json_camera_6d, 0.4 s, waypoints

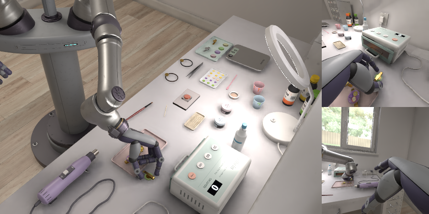R -463 -97 936, 67 64 37, 29 23 -93, 106, tips 16 -12 136, 28 115 137, 5 116 138, -18 116 134. L -38 198 958, 13 98 16, -92 18 -35, 12, tips 17 -27 137, 25 -75 138, 5 -36 98, -11 -31 88. Camera 835, 4 -70 -71
{"right": {"position": [-0.463, -0.097, 0.936], "rotation": [0.681, -0.732, 0.029, 0.288, 0.231, -0.929], "gripper": 0.106, "thumb": [0.016, -0.012, 0.136], "index": [0.028, 0.115, 0.137], "middle": [0.005, 0.116, 0.138], "ring": [-0.018, 0.116, 0.134]}, "left": {"position": [-0.038, 0.198, 0.958], "rotation": [0.374, 0.097, -0.922, -0.918, 0.181, -0.353], "gripper": 0.012, "thumb": [0.017, -0.027, 0.137], "index": [0.025, -0.075, 0.138], "middle": [0.005, -0.036, 0.098], "ring": [-0.011, -0.031, 0.088]}}

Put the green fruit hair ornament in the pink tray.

{"right": {"position": [-0.462, -0.097, 0.936], "rotation": [0.681, -0.732, 0.029, 0.289, 0.231, -0.929], "gripper": 0.106, "thumb": [0.016, -0.012, 0.136], "index": [0.028, 0.115, 0.137], "middle": [0.006, 0.116, 0.138], "ring": [-0.018, 0.116, 0.134]}, "left": {"position": [-0.037, 0.198, 0.957], "rotation": [0.374, 0.096, -0.922, -0.918, 0.182, -0.353], "gripper": 0.005, "thumb": [0.017, -0.031, 0.137], "index": [0.024, -0.066, 0.138], "middle": [0.005, -0.037, 0.099], "ring": [-0.011, -0.031, 0.088]}}
